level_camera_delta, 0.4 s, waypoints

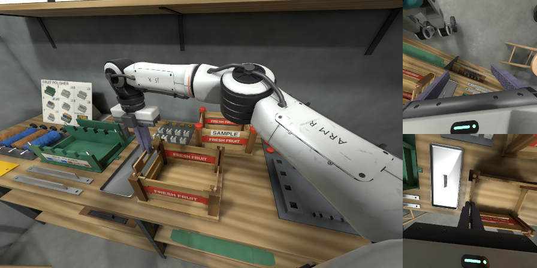R -196 338 357, 0 100 -1, 98 0 -19, 5. L -463 229 77, 0 100 0, -94 0 -34, 128. Base. Camera 527, 0 60 80, 100 0 0

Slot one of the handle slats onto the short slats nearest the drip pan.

R500534500500500500495 L500500500 B500500500
